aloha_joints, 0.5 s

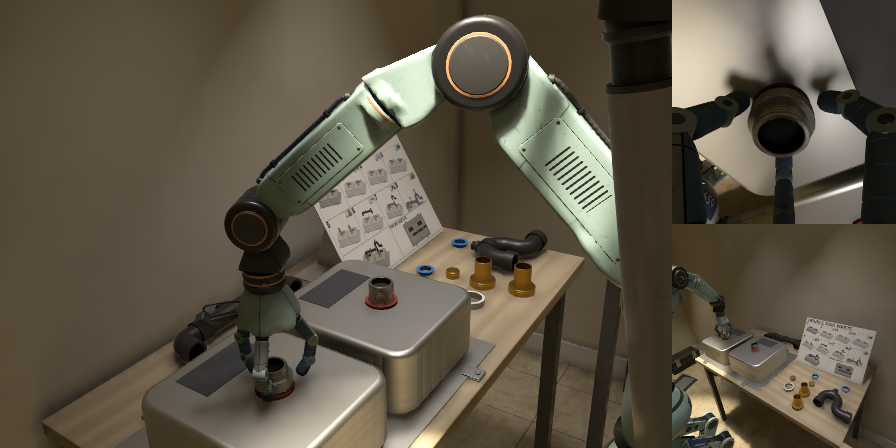R joints -28 24 98 -7 49 88, 430 234 149, 0 0 -100, 56 -83 0, 68, tips 0 -42 146, 36 21 147, -36 21 146. Torso joints 170. Base. Camera -203 742 725, 64 -66 -39, -73 -68 -5
[-0.484, 0.419, 1.708, -0.115, 0.849, 1.528, 0.48, 0.000, -0.042, 0.146, 0.036, 0.021, 0.147, -0.036, 0.021, 0.146, 0.170, 0.000, 0.000, 0.000]

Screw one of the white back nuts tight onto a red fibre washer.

[-0.487, 0.421, 1.705, -0.120, 0.846, 0.461, 0.48, 0.000, -0.043, 0.146, 0.036, 0.020, 0.146, -0.036, 0.021, 0.146, 0.170, 0.000, 0.000, 0.000]
